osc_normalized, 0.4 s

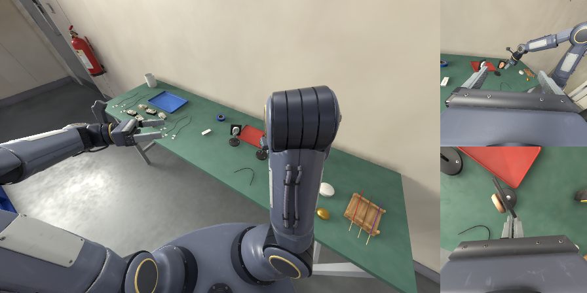R 439 -346 102, 22 -17 -96, -12 -98 15, 2. L 440 111 338, 5 -100 -7, -93 -7 35, 110. Camera 48 -15 674, 63 -13 -77, -20 -98 0

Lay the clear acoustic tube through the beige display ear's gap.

[-0.013, -0.005, -0.164, -0.004, -0.009, 0.082, 0.99, 0.000, 0.000, 0.000, 0.000, 0.000, 0.000, -1.00]
